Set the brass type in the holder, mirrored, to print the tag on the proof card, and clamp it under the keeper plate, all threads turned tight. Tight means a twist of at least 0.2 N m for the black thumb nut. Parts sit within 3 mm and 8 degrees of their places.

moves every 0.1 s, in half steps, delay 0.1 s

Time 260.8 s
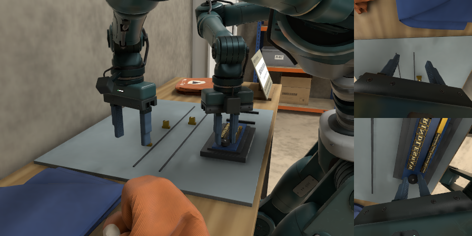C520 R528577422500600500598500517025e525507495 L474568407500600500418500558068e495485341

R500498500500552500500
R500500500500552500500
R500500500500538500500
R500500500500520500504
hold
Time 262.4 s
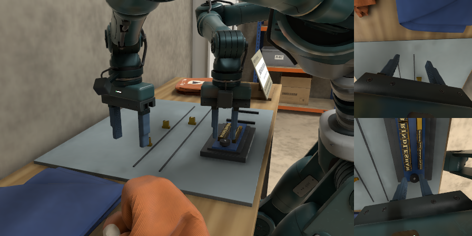C520 R527573424500600500598500480031e525508497 L473568404500600500418500558068e496485339

R435488605500506500511 L480500446
R430496616500506500500 L485500461
R430498616500504500500 L492500477
R430500616500504500500
R428500616500506500500
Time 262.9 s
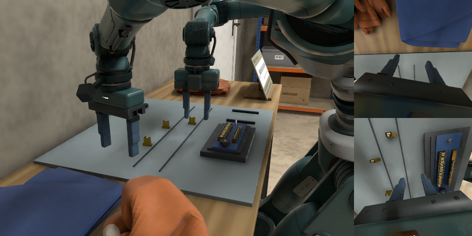C520 R510570451500600500597500476042e531503520 L470568394500600500418500558068e501487331

R429500618500506500500
R428500616502506499500
R430500616502506499500
R430500616501504502500
R430500616501504502500
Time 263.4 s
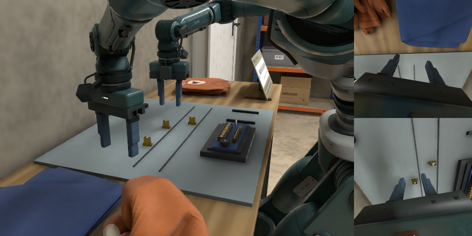C520 R492570482501600500596499470042e541502535 L470568394500600500418500558068e501487331

R428500616500506500500
R428500616500506500500
R432506610501504502500
R441518599501504502500
R454528572
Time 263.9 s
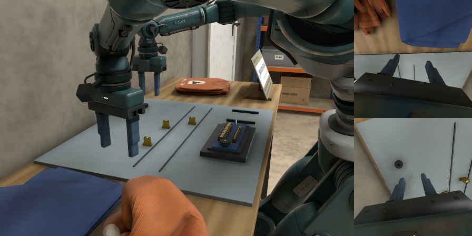C520 R475571512500600499594500466042e544502538 L470568394500600500418500558068e501487331

R473534542
R487528516
R495516504
hold
hold
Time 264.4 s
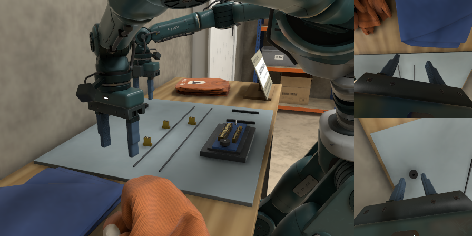C520 R470577520500600500594500466042e541506535 L470568394500600500418500558068e501487331

hold
hold
R502512499500502500493
R503524501
R503532501
R503530501
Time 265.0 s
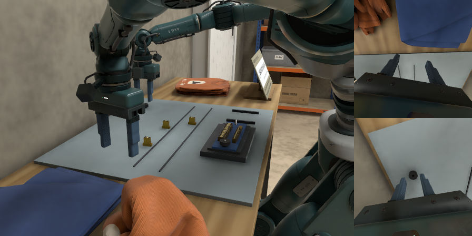C520 R470580520500600500594500465035e541508535 L470568394500600500418500558068e501487331

R502524499
R500514500
R500506500
R500502500500500500486
hold
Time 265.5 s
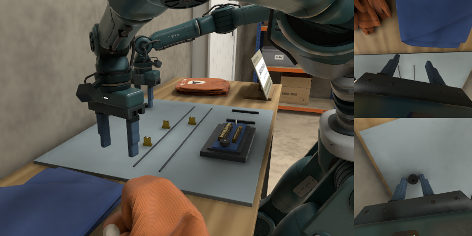C520 R470585520500600500594500465035e541510534 L470568394500600500418500558068e501487331

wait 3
R500500500500500500495
hold
hold
R500478500
R506452498500498500500
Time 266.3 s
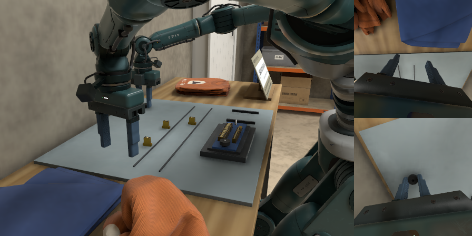C520 R470585520500600500594500465024e541510534 L470568394500600500418500558068e501487331

R523432483500494500500
R547430461500488500500
R575452438502482499500
R595482422502478499500
R605500414499478498500
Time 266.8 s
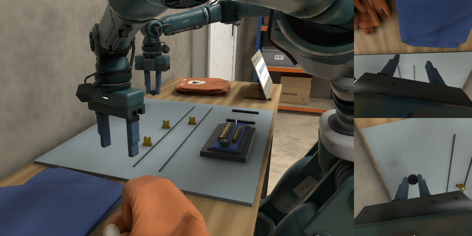C520 R482571511499600501597501474024e547502542 L470568394500600500418500558068e501487331

R605500414499478498500e523490521
R605500414499478498500
R605502414499478498500
R605502414499478498500
R604502412499478498500
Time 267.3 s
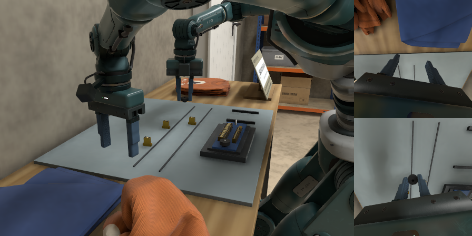C520 R508571489499600501600501494024e552501547 L470568394500600500418500558068e501487331

R604502412499478498500
R603502415499478498500
R596502424499478498500
R584504433499482498500e461510457
R560508450500488500500
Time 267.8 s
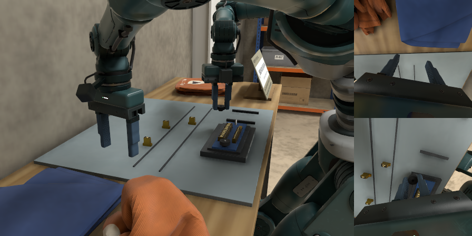C520 R534571467500600500599500513024e546504541 L470568394500600500418500558068e501487331

R536512470500492500500
R517510487
R505504496
hold
hold
hold
